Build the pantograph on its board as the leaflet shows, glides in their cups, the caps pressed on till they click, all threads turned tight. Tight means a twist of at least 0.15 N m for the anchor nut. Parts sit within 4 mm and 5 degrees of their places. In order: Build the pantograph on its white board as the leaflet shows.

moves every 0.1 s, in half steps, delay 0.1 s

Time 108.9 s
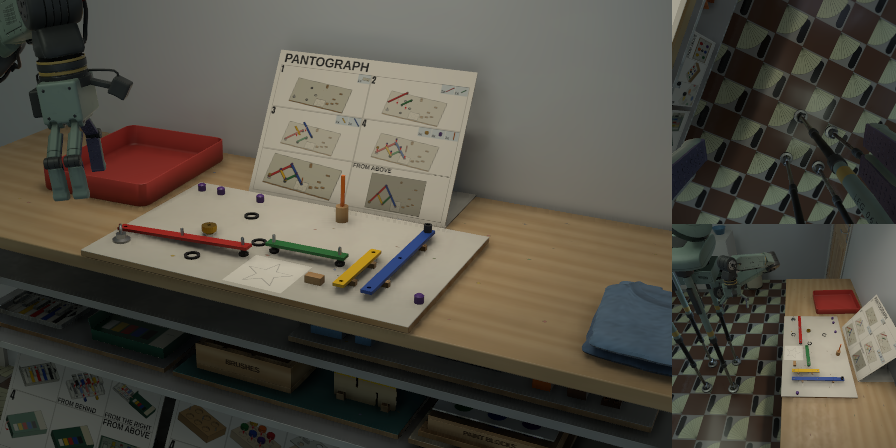C523 R417625575512599493494494400120e365595651

hold
B502497500
B506490500
B511480500
B516471500
B519467499
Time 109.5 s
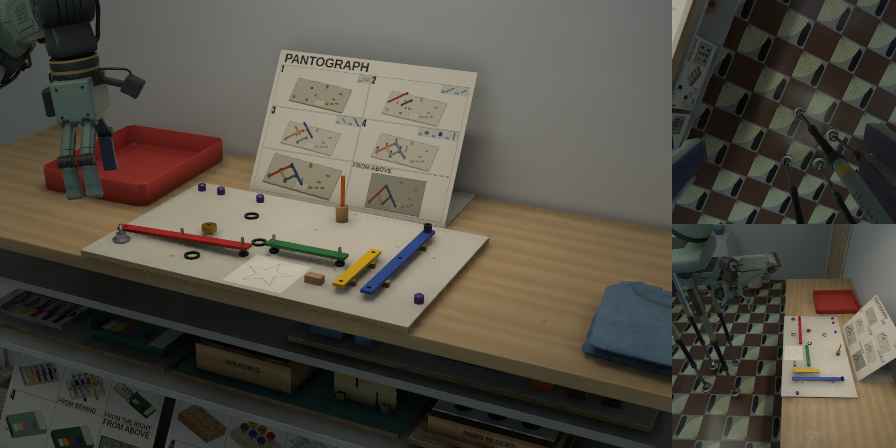C523 R426625576512599493494494400120e373595652

B520465499
B519466499
B516471500
B511481500
B506490500
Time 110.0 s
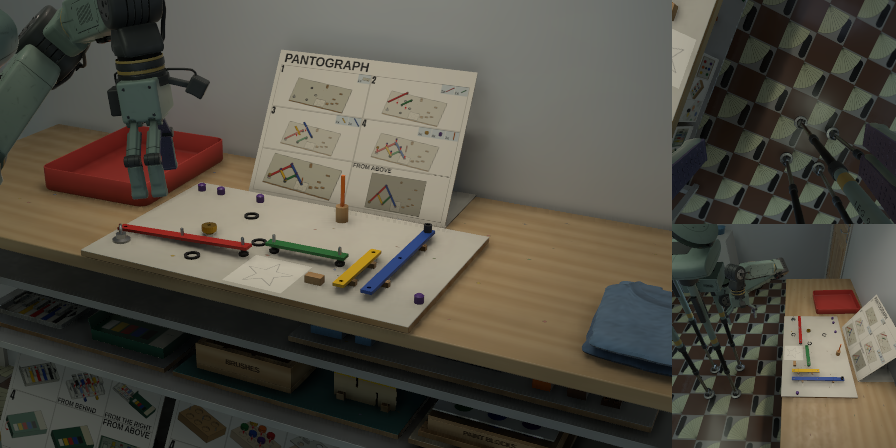C523 R444625578512599493494494400120e392595654

hold
hold
R496500512503502495460 B500500500
R493500530507502490460
R488500558514506483460
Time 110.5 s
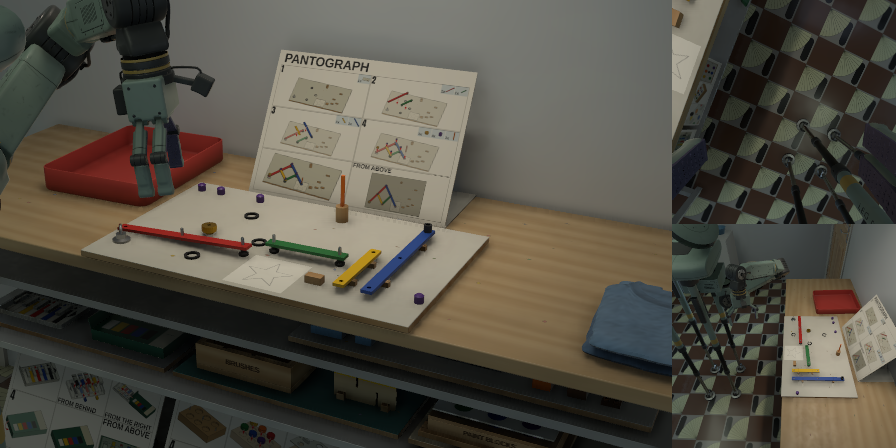C523 R444625580515599495493496400115e390596655

R482500580521508481460
R476500603524510483460e396520522
R474500616524512490460e370506510
R471500624523514499460e358498499
R469504623519514504460e367496486
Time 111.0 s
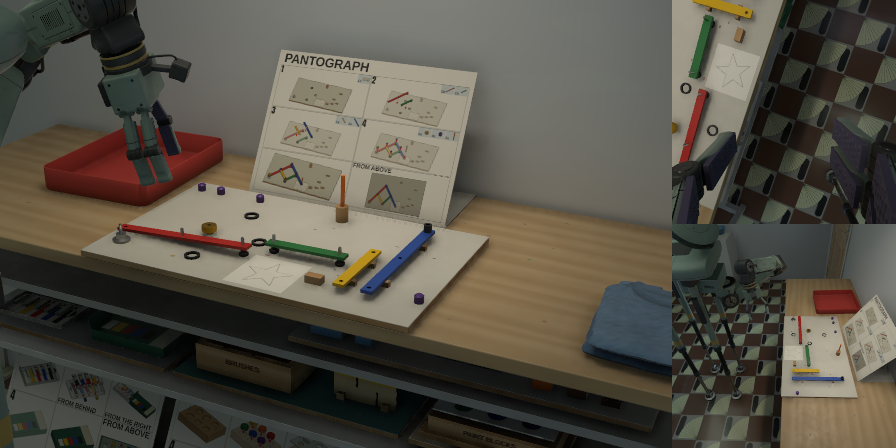C523 R438625607526596512483517403072e363600659

R470522621517514507465e379502480
R469542623516514509500e396514477
R469562623515514510500e405524479
R470570614513512509500e419528479
R482548570511506505500
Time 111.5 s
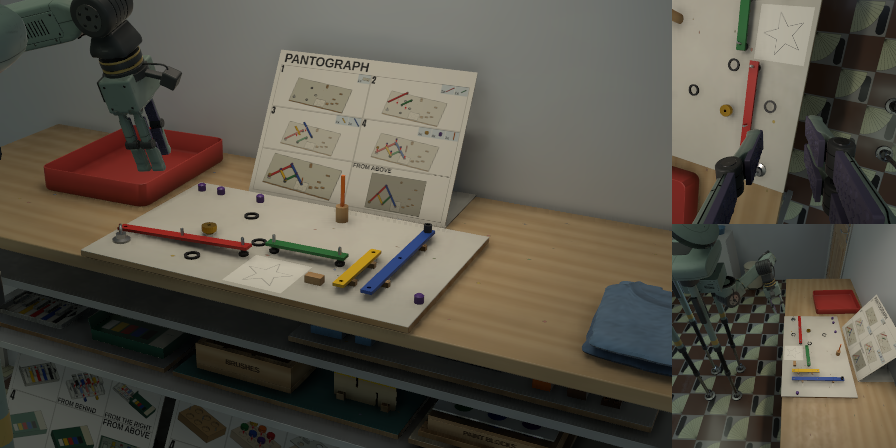C523 R430637638521596521469527409037e336605654

R494520525506502502500
R502502501
hold
R499506509
R490538549504506505500
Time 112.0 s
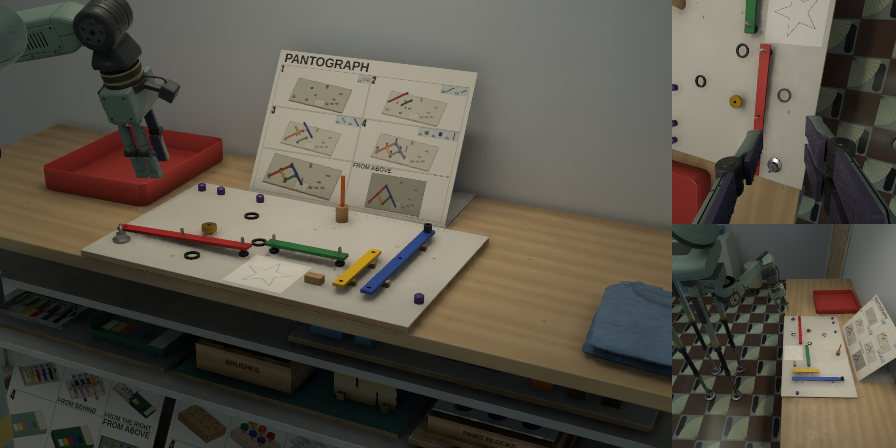C523 R429639642520595523468529410037e333606653

R478570593505512511500
R474582605506512509500
R476578596507510507500
R482556566509508504500
R489538543
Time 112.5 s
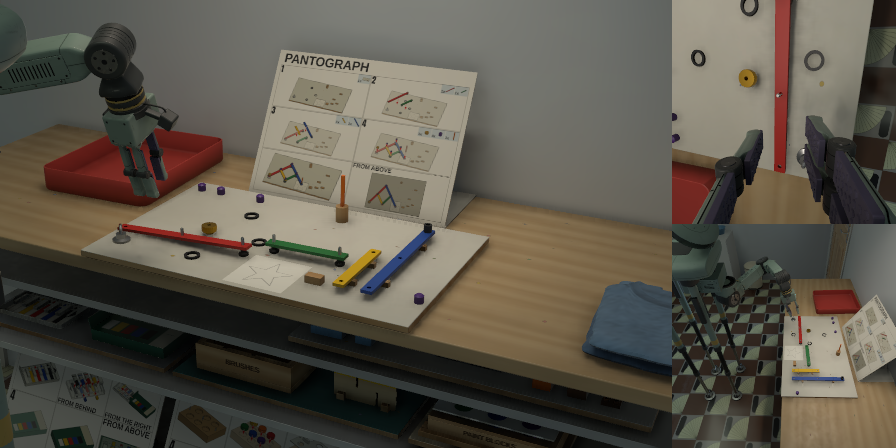C523 R424657664516595526458531415037e326619653

R495518521504502501500
hold
R500500500
hold
R500502500497500500500
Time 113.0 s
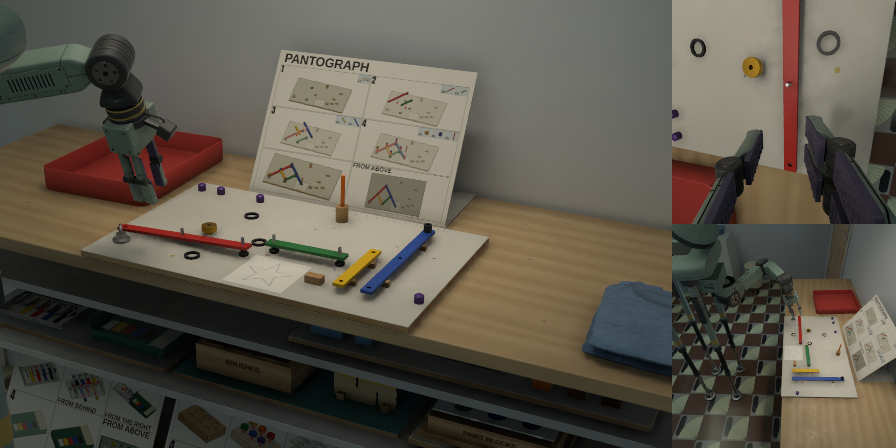C523 R423660667516595528457532416037e325621652

R504512505490500503500
R506528512483500507500
R509550521469502512500
R510564527460502515500
R508570523466502513500
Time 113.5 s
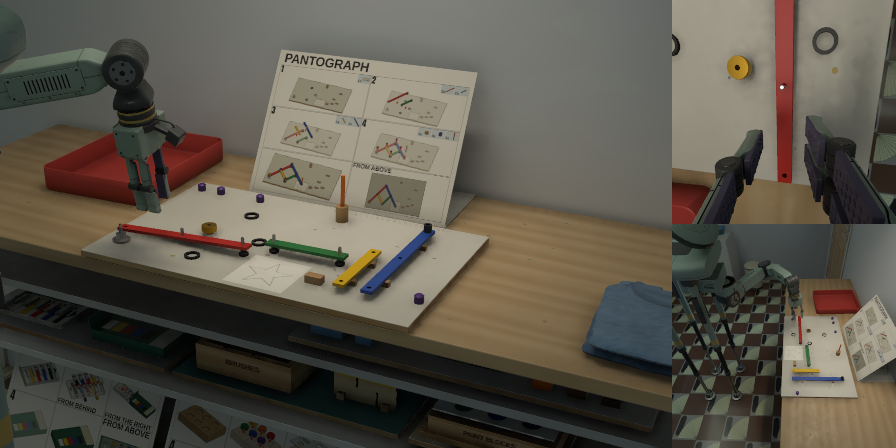C523 R425669671508599507454510411037e332625656

R503570512480500508500
R502558504
R502540501498500499473
R500518500
hold
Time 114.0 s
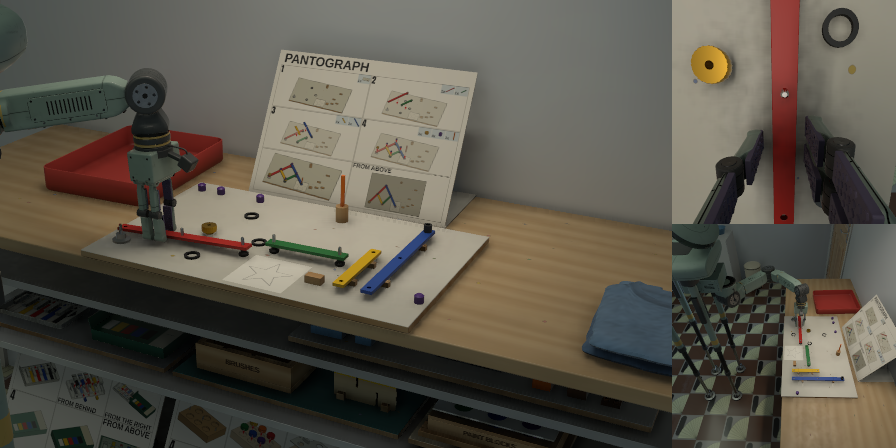C523 R425682673505600497454500411030e334632658

hold
R500500500
hold
hold
hold
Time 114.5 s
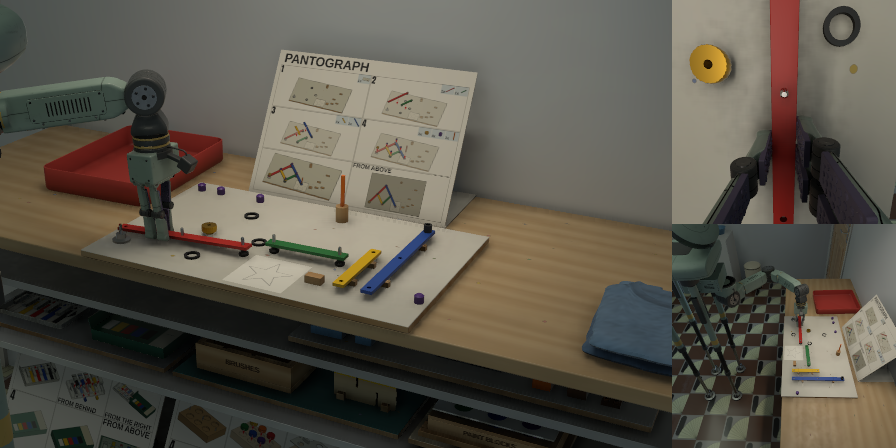C523 R425682673505600497454500411019e334632658

hold
hold
R500488500
R500474500
R499460502500494500500
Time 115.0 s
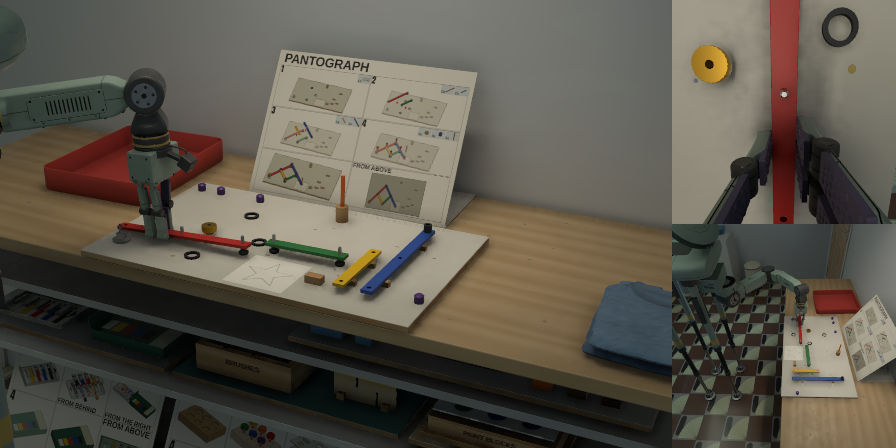C523 R425679673505600497454500411019e334630658

R500456503500486503500
R501464506500474503500
R501478508499460504500
R502492511498448503500e506490502
R503498512499440504500e508494503
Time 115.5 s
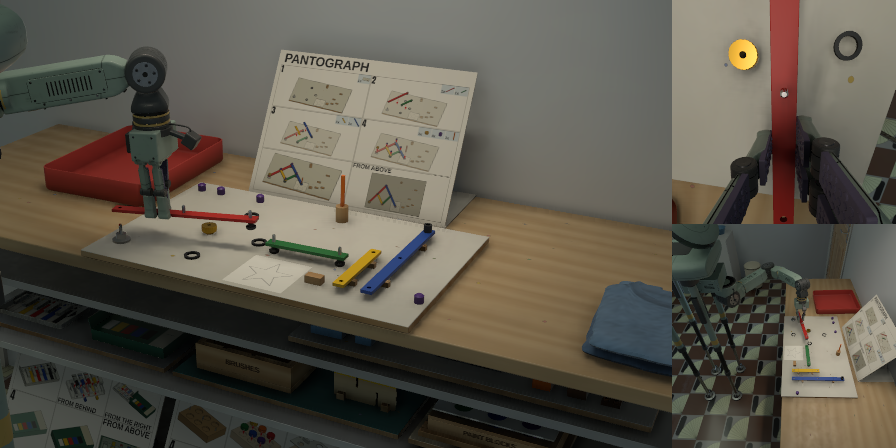C523 R425672674503600498481499402019e336625658

R502500514500436503500
R502500514500436503500
R501500513500442503500
R500500510500450503500
R501502508502464501500
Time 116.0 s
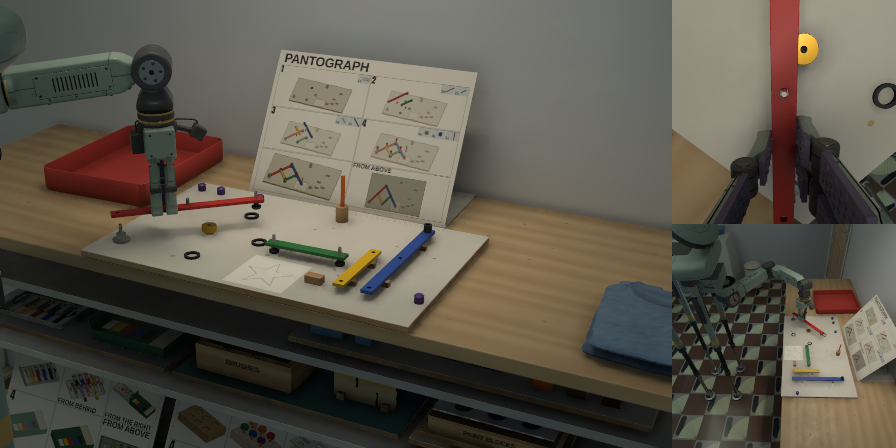C523 R426672678501600499534499406019e338622659

R502506504502478501500
R502510501502490501500
R500510500
R500506500
hold
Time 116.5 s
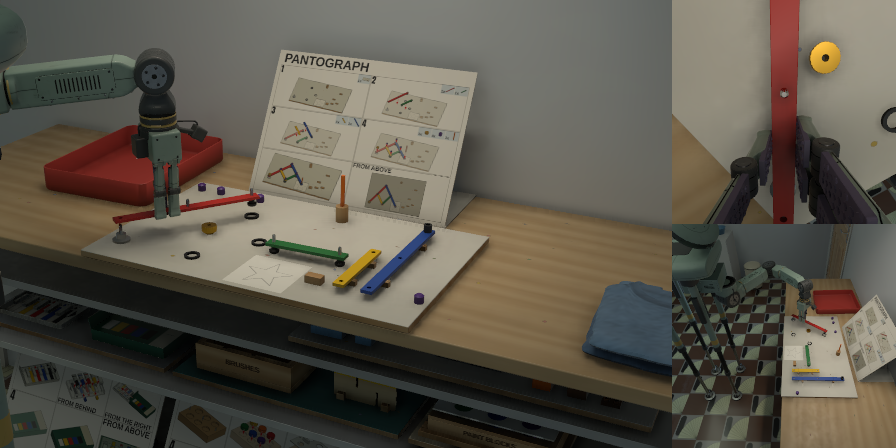C523 R426674678500600501544500410019e338622659

hold
R500500500
R498502499
R497504500
R497506500
R500508500
R500510500
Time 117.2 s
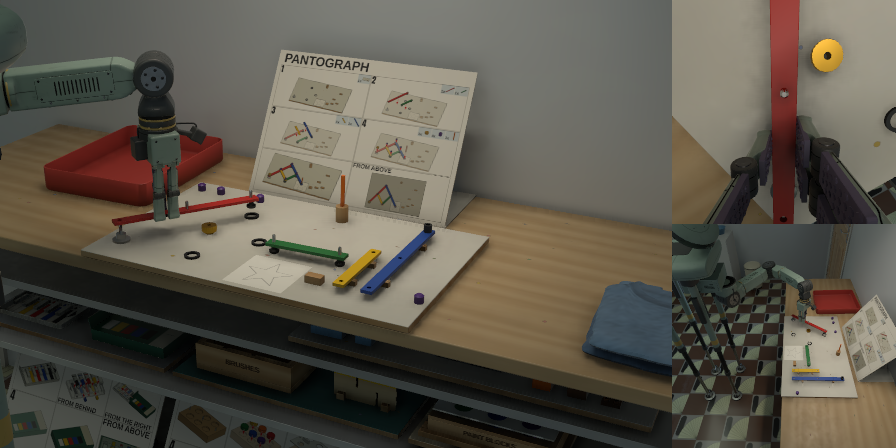C523 R426675678500600501544500410019e338622659

R500510500
R500510500
R500510500
R500512500
R500510500
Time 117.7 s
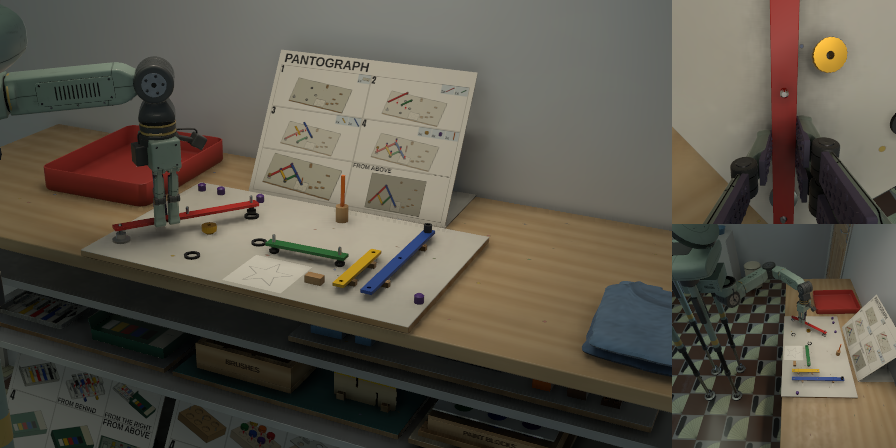C523 R426678678500600501543500410019e338624659

R500510500
R500508500
R500506500
hold
R500500500
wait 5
R500500500500500500514
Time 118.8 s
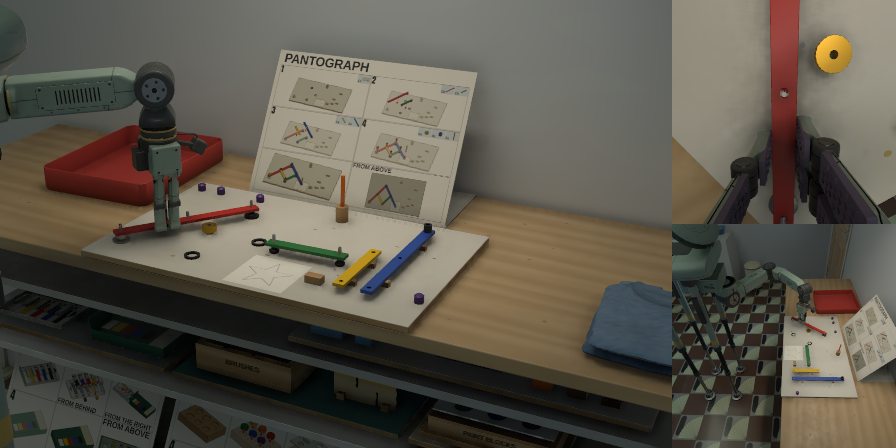C523 R426680678500600501543500410019e337625659

hold
hold
hold
hold
hold
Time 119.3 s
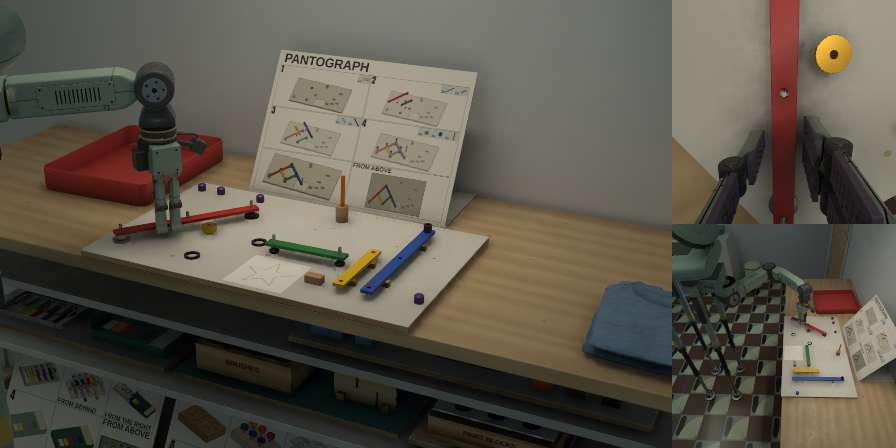C523 R426680678500600501543500410033e337625659

R500486500500500500504
R503470500
R510452497505504496500
R521446491511508491500
R548448478523518485500
R574460465530528482500
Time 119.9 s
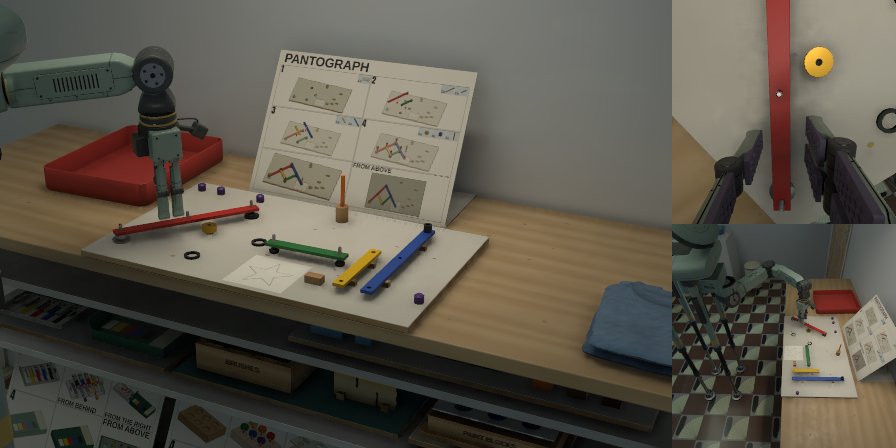C523 R429669677505600506540504408037e338619658

R602478450533540482500
R617492443528546485500
R623500438517548493500
R628500434511550498500e610502522
R627500436506550502500
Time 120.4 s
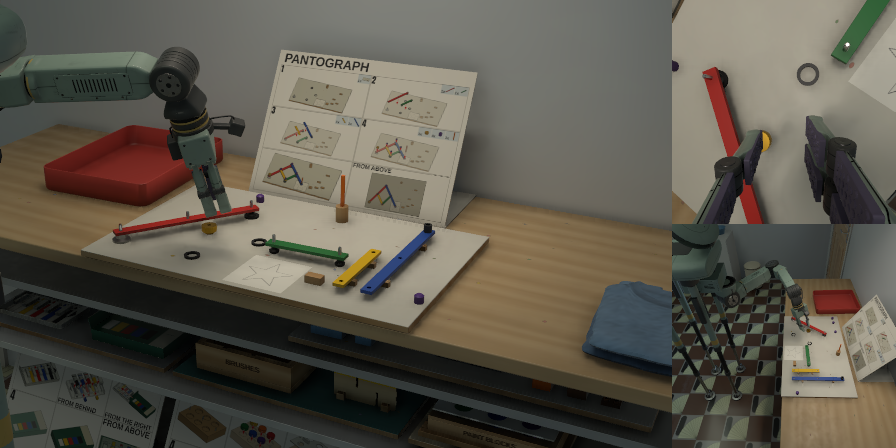C523 R457665663522595523505523403037e358617663

R624502436502550504500
R609502443502544504500
R596500448504538501500
R566500466507528497500
R542500479507518497500
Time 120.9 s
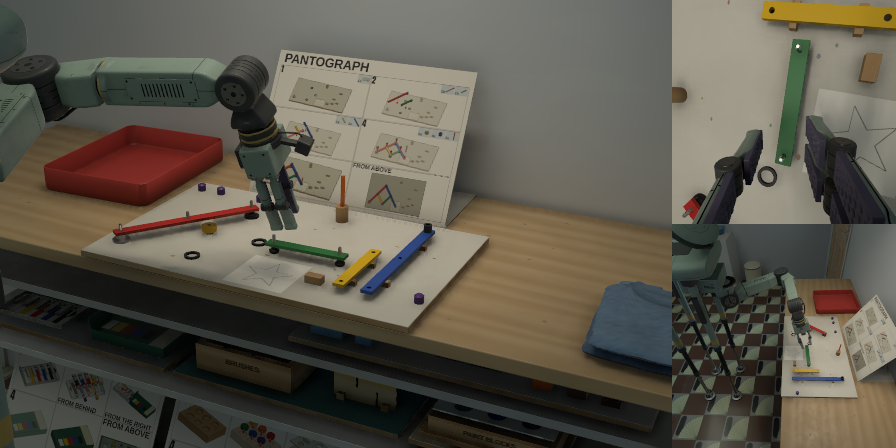C523 R486665648528595517467526409037e384616663

R520500492
hold
hold
hold
R503500502494500508500
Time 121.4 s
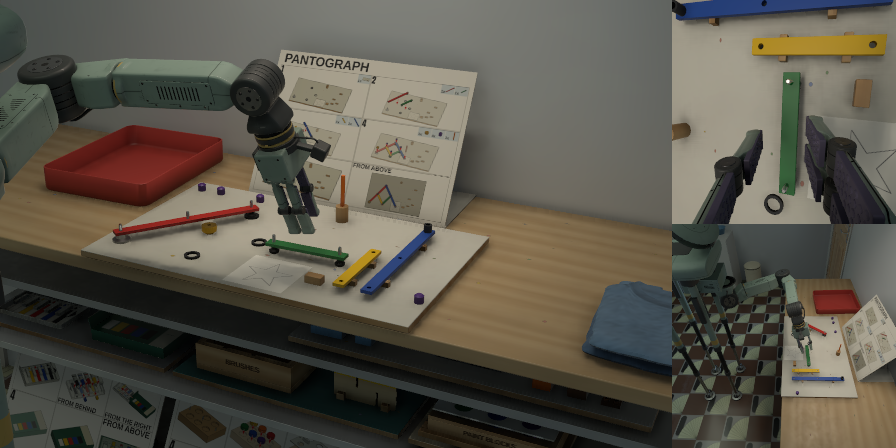C523 R490665646529594518462528412037e386616662

R507502505489500519500
R513516509481500533500
R517532510477502540500
R514548508480502532500
R508556503489500519500
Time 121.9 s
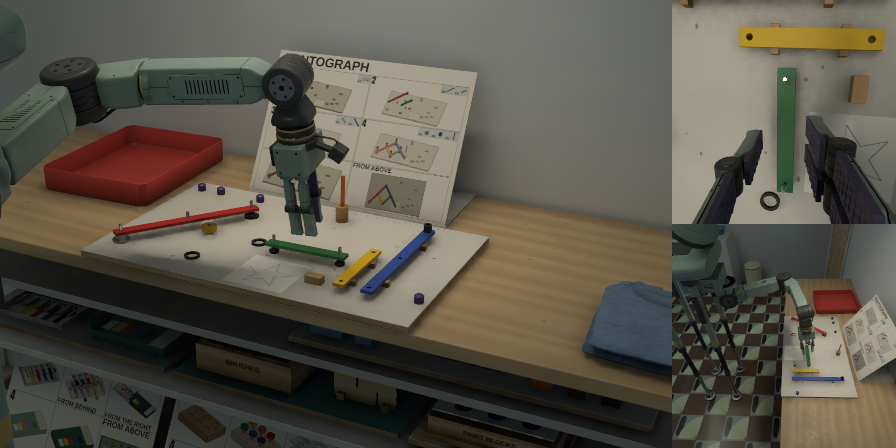C523 R493670648506600503457506410037e401618658

R502552501496498509500
R502536501500500503473
R500520500
hold
hold
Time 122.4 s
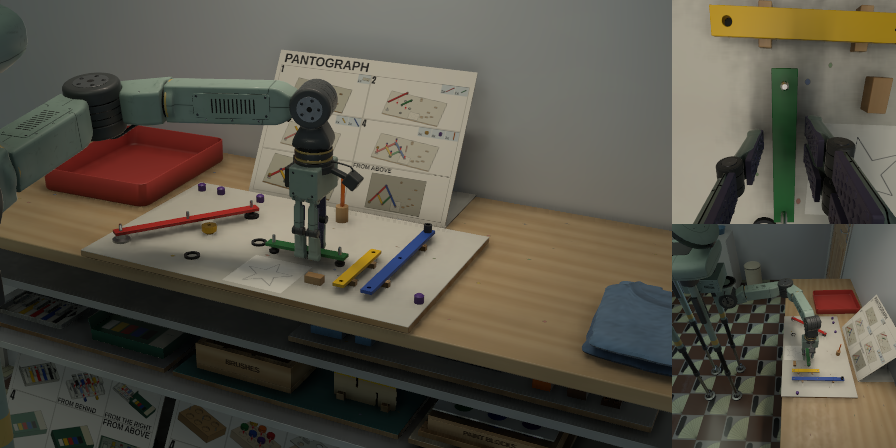C523 R493679648500600500457500410029e404622658

hold
hold
hold
hold
hold
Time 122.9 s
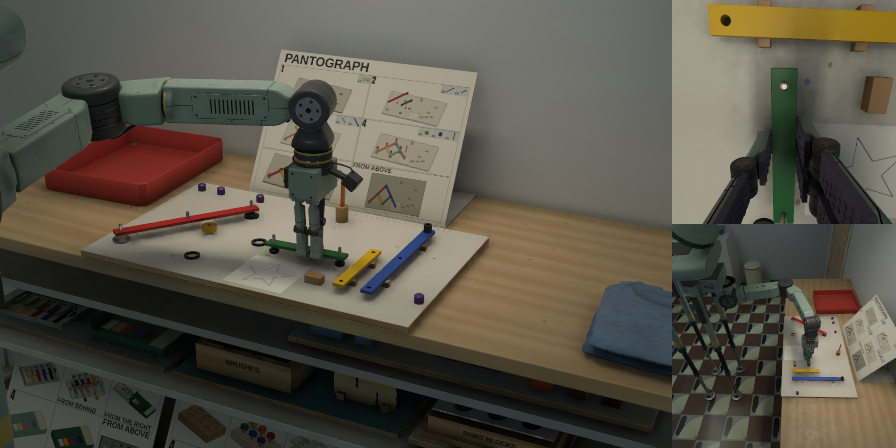C523 R493679648500600500457500410019e404622658

hold
R500488500
R499476502
R492464504500494500500
R481462506500486500500
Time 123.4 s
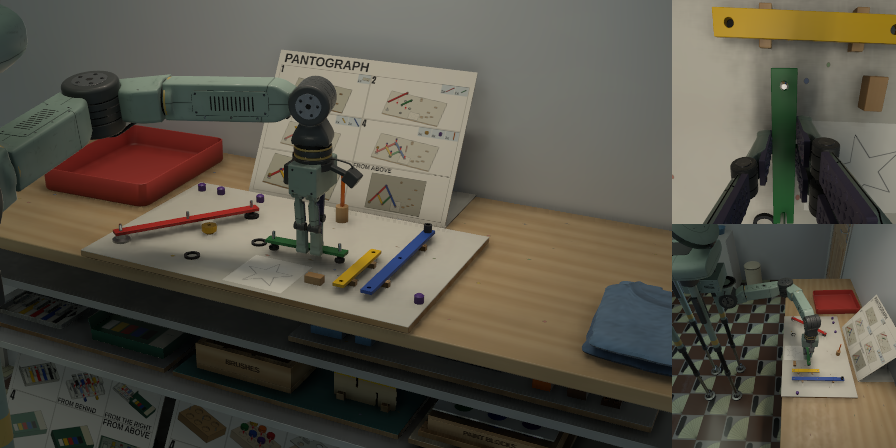C523 R493676649500600500458500409019e403620658

R461472514500470500500
R438486522499454502500
R417496530497440500500e419500524
R404498535499430502500
R400500534499428502500
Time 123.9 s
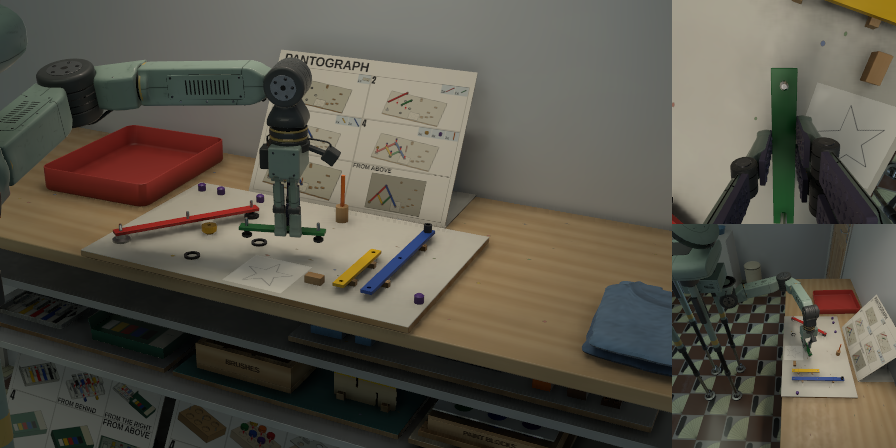C523 R478671654500600500495500400019e385617663

R409502531499434502500
R428514525499448502500
R447524519499460502500
R471528509499478502500
R488524503
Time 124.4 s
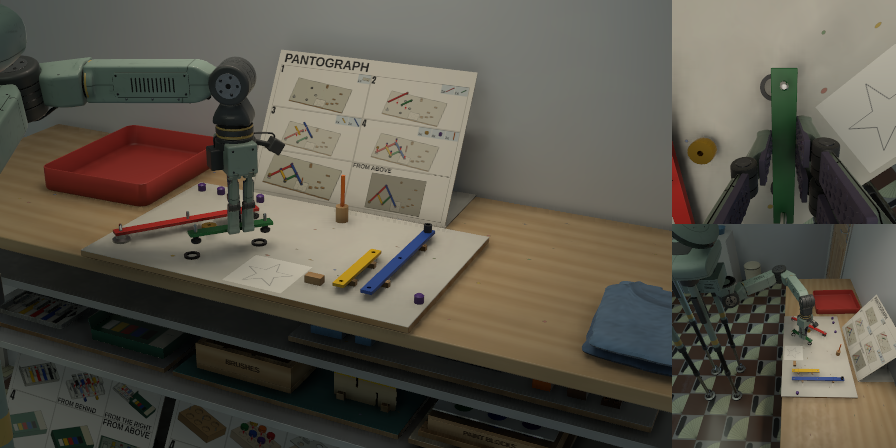C523 R459674660500600500542500409019e368617664

R497516500
hold
hold
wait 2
R500502500
R500504500
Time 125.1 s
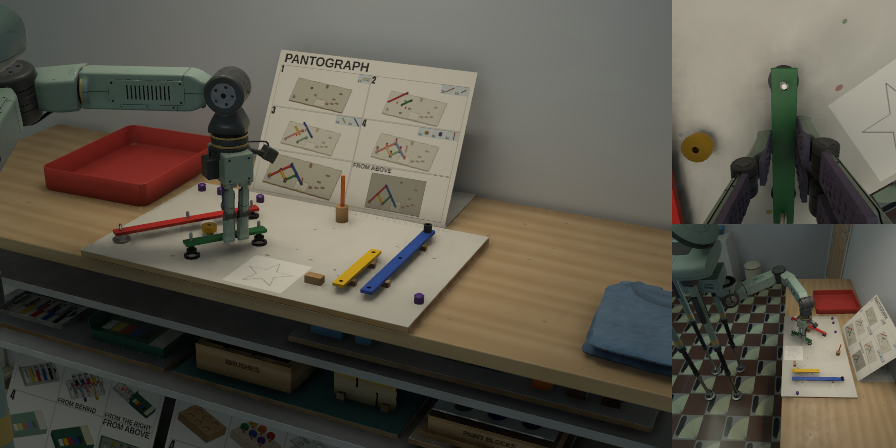C523 R458677661500600499543500410019e368618664

R500508500
R500510500
R500510500
R500506500
hold
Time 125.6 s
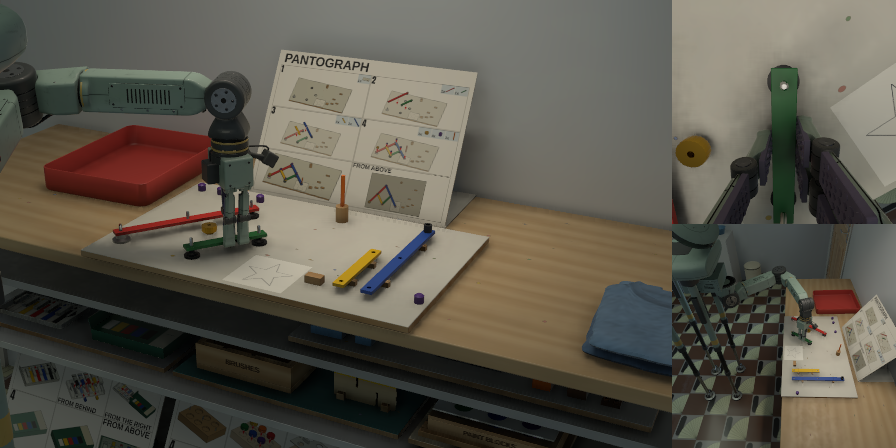C523 R458679661500600499543500410019e368619664

hold
R499500502500500500514
hold
hold
hold
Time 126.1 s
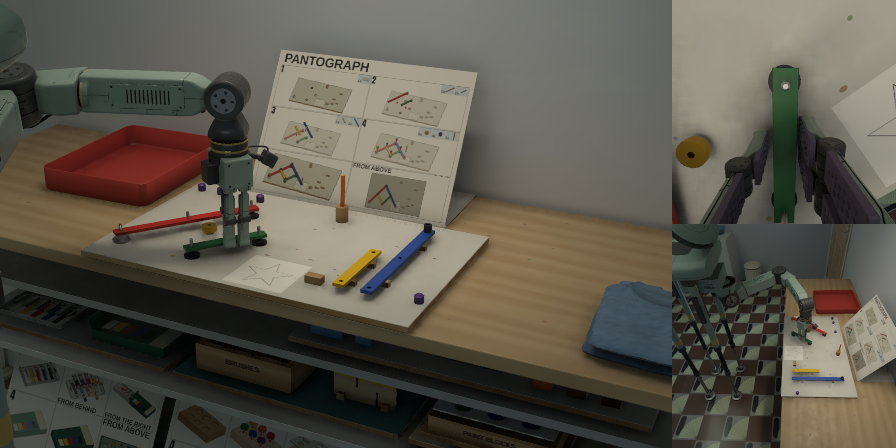C523 R458679661500600499543500410033e368619664

hold
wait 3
R500488500500500500510
R500472500
R498454503504506498500
R493448507509518494500
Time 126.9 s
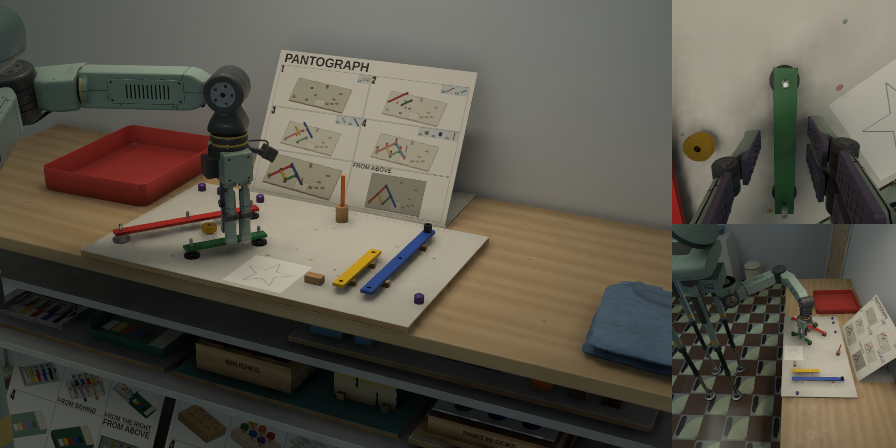C523 R458674661500600500542500409043e367617664

R483456517517538490500
R472468529523560489500
R460484538527582493500
R455494542531594498500
R457500540530590502500
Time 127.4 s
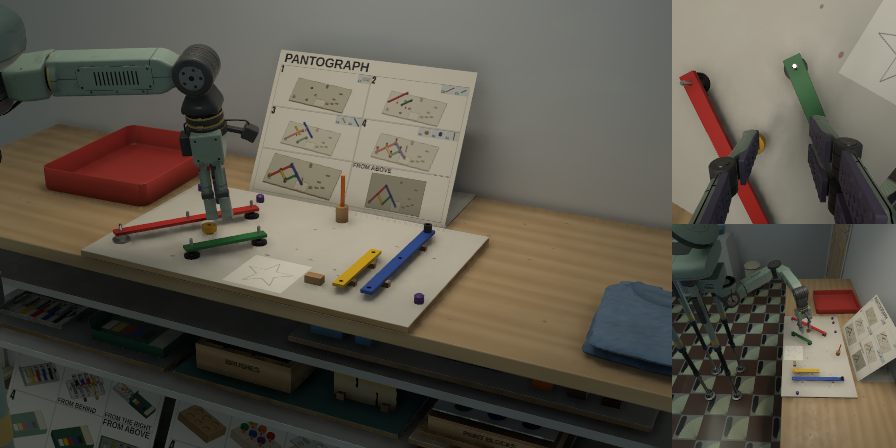C523 R450667669513598517486519403043e352615662

R462500537528578505500
R474500526521556505500e458512490
R484500516515536503500
R493500507508518503500
hold
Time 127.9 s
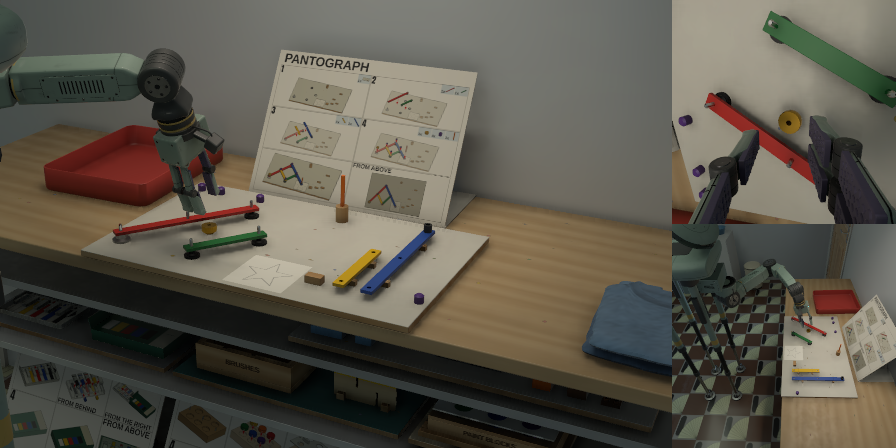C523 R443667675520594527444533424043e341617659

hold
hold
R502500504492500504500
R505504506482500512500
R509518511470500521500
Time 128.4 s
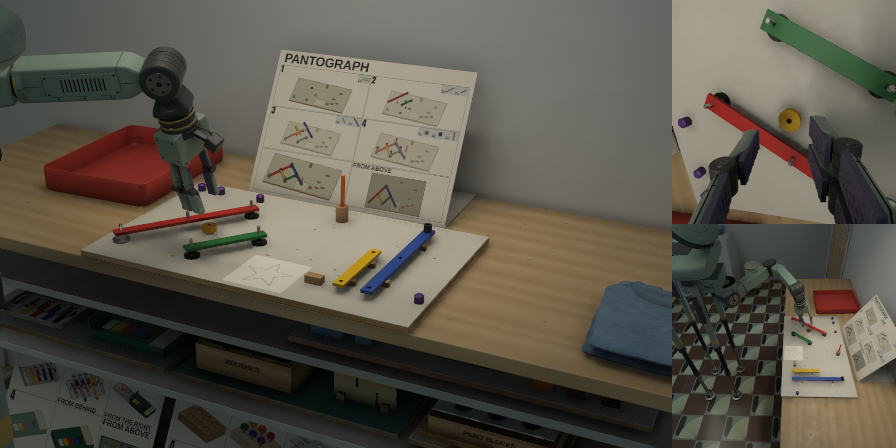C523 R444667675516597521443526422043e344617660

R511534515464500526500
R511548513471500523500
R507556507482500514500
R502552501493500507500
R500538500499500502474
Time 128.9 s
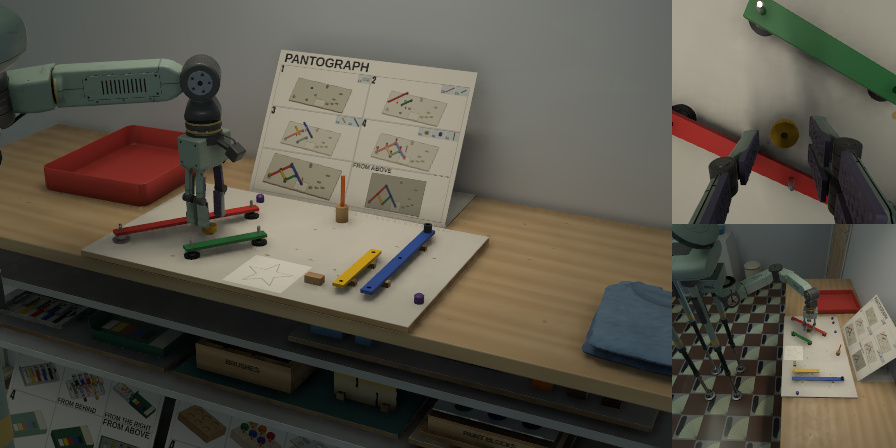C523 R446679678500600500440500420043e357621664

R500520500
R499506502
hold
R500500500
hold
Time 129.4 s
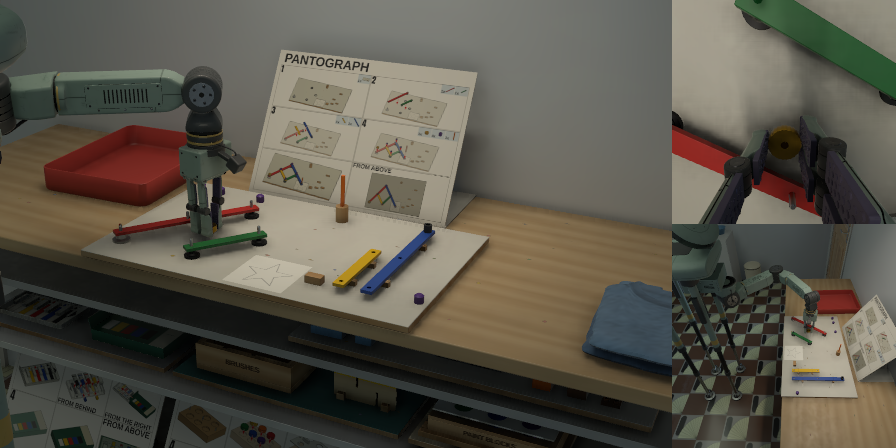C523 R446681678500600500440500420026e357623664

hold
hold
hold
hold
R500490500
R500480500
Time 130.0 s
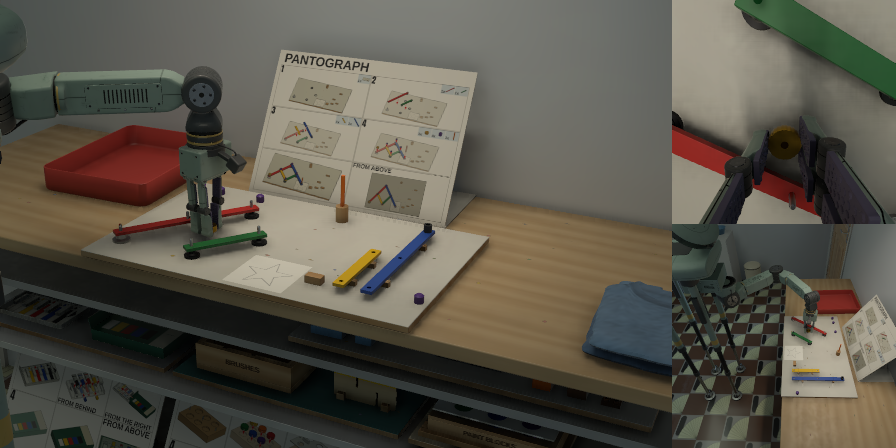C523 R446681678500600500440500420026e357622664

R503474500
R508474496
R519484491499504502500
R528496488499508502500
R525510489
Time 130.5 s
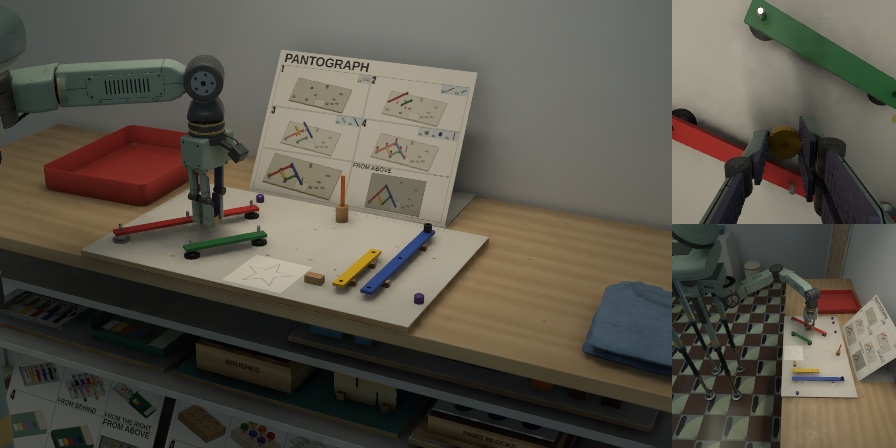C523 R449676677500600500439500421026e360620664

R515520493501504498500
R505524496501502498500
R501524498
R500514500
hold
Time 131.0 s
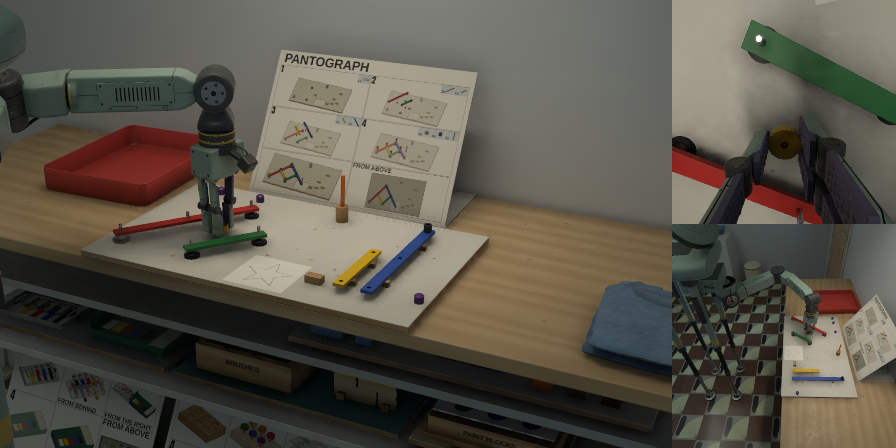C523 R451681675500600500437500422026e362622664

R500500500
hold
R500500500500500500514
hold
hold
hold
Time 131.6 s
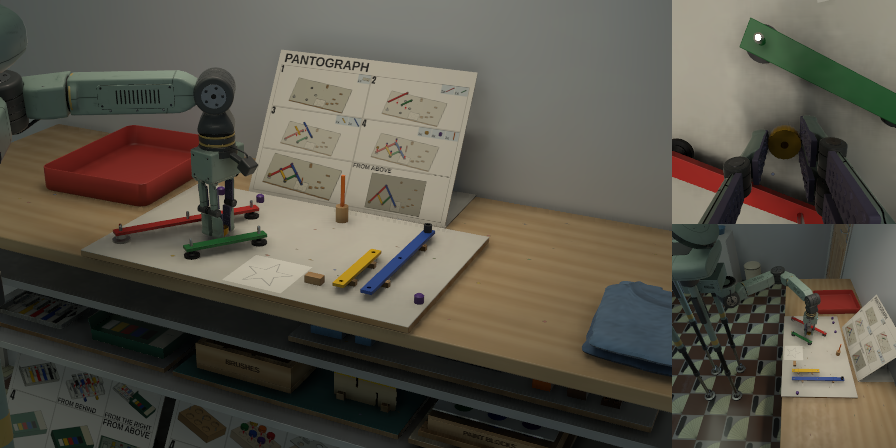C523 R451681675500600500437500422033e362622664

hold
hold
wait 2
R500486500500500500497
R503472500
R508454496505506496500
